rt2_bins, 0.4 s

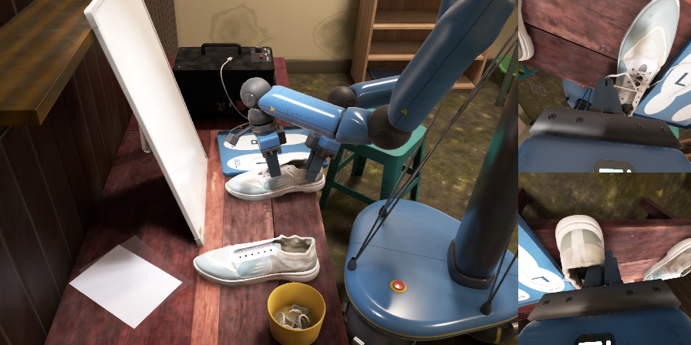R 383 72 58, 24 38 -89, -58 79 19, 9. L 465 149 110, -24 2 -97, 44 -89 -12, 2. Base. Camera 239 1090 825, 22 -77 -60, -96 -28 1

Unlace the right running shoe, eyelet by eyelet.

0 128 128 128 128 128 128 255 127 132 120 127 138 130 244 128 128 128
